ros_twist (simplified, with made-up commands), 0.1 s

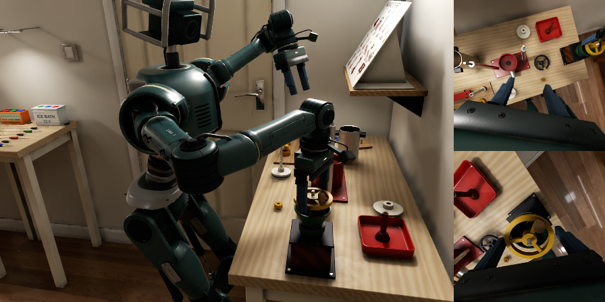R 451 -245 186, 0 1 -100, -41 -91 -1, 101. L 395 102 368, 30 -17 -94, -49 -87 0, 60. Base. Camera 456 -1024 633, -24 89 -38, 97 24 -6

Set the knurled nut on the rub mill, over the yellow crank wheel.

right_twist: {linear: {x: -0.001, y: 0.000, z: 0.093}, angular: {x: 0.00, y: 0.00, z: 0.00}}
right_gripper: {position: 0.101}
left_twist: {linear: {x: 0.000, y: 0.000, z: 0.000}, angular: {x: 0.00, y: 0.00, z: 0.00}}
left_gripper: {position: 0.060}
cmd_vel: {linear: {x: 0.000, y: 0.000}, angular: {z: 0.00}}
